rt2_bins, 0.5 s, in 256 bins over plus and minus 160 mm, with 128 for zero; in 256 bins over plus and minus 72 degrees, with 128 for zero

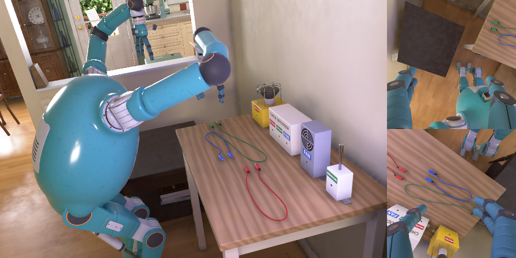R 437 -173 225, 0 1 -100, -29 96 0, 89, tips 0 -56 146, 12 50 147, -12 50 147. L 357 256 356, 0 0 -100, 0 -100 0, 126, tips 0 75 145, 12 -74 147, -12 -74 147. Base. Camera -169 -1236 665, 39 82 -42, 86 -49 -13

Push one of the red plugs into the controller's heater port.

0 133 71 92 127 128 154 144 128 138 128 128 115 128 128 115 128 128 128 128 128 128 128 0 128 128 128 128 128 128 128 128 128 128 128 128
